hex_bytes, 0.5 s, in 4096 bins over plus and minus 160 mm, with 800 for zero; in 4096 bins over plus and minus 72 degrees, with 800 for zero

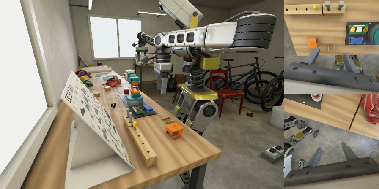R -4 85 1256, 0 100 0, -78 0 63, 64. L 87 169 586, -1 100 0, -13 0 99, 75. Base. Camera 352, 0 32 95, 100 1 0

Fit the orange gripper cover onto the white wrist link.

8008008008008008006C066A332BAB8097F963C51A800800800
